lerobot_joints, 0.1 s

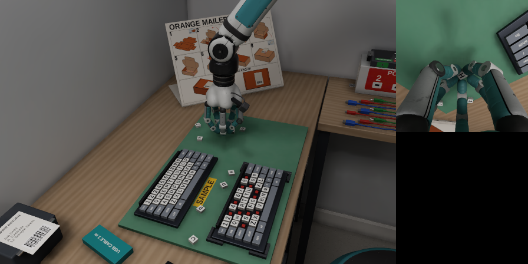R joints -12 63 81 0 36 8, 649 128 59, 0 0 -100, 100 8 0, 17, tips 0 -17 147, 16 -5 146, 10 14 146, -9 13 147, -15 -5 146. Torso joints 865. Camera 269 909 625, 43 -71 -55, -87 -49 -4
{"j1.pos": -12.2, "j2.pos": 63.0, "j3.pos": 81.3, "j4.pos": -0.1, "j5.pos": 35.5, "j6.pos": 7.7, "grip.pos": 11, "thumb_x.pos": 0.0, "thumb_y.pos": -16.6, "thumb_z.pos": 146.6, "index_x.pos": 15.7, "index_y.pos": -5.1, "index_z.pos": 146.1, "middle_x.pos": 10.1, "middle_y.pos": 13.7, "middle_z.pos": 146.2, "ring_x.pos": -9.3, "ring_y.pos": 13.0, "ring_z.pos": 146.7, "little_x.pos": -14.8, "little_y.pos": -4.7, "little_z.pos": 146.4, "t1.pos": 865.1}

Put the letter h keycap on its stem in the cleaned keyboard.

{"j1.pos": -16.6, "j2.pos": 60.4, "j3.pos": 87.2, "j4.pos": -0.3, "j5.pos": 32.3, "j6.pos": -5.8, "grip.pos": 10, "thumb_x.pos": 0.0, "thumb_y.pos": -15.7, "thumb_z.pos": 146.2, "index_x.pos": 14.9, "index_y.pos": -5.0, "index_z.pos": 145.9, "middle_x.pos": 9.7, "middle_y.pos": 13.0, "middle_z.pos": 145.9, "ring_x.pos": -8.4, "ring_y.pos": 11.7, "ring_z.pos": 146.1, "little_x.pos": -13.9, "little_y.pos": -4.5, "little_z.pos": 146.1, "t1.pos": 865.1}
